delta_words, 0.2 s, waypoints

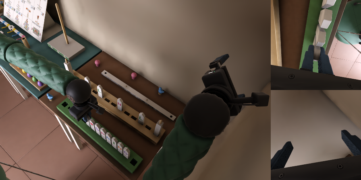R 285 420 346, 60 32 73, 46 61 -65, 110. L -173 822 421, 0 100 0, -63 0 -77, 11. Camera 919, 4 82 58, 100 -5 0

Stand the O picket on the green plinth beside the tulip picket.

L near 1 tipaway 0 open 21
